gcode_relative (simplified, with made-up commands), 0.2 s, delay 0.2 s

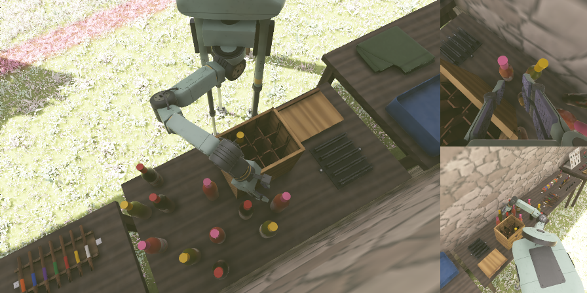R 773 171 1042, 15 50 -85, 95 -30 -1, 34. Base. Camera 960 98 1860, -38 -10 -92, -12 99 -6

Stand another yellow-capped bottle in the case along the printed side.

G91 G1 X35.1 Y14.2 Z-3.6 A0.2 B-0.2 C0.6 S33.6
